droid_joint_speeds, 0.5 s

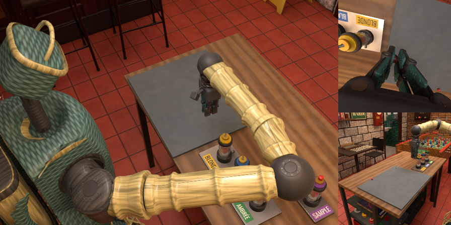R joints 105 45 83 121 -79 -87 95, 608 -103 1023, 1 1 -100, 32 95 1, 10. Torso joints 623. Base. Camera -52 -791 2124, 37 54 -76, 77 -63 -7

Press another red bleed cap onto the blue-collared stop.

[0.11, 0.46, 0.02, 0.15, 0.08, -0.15, -0.34, 1.00, -0.004, 0.000, 0.000, 0.000]
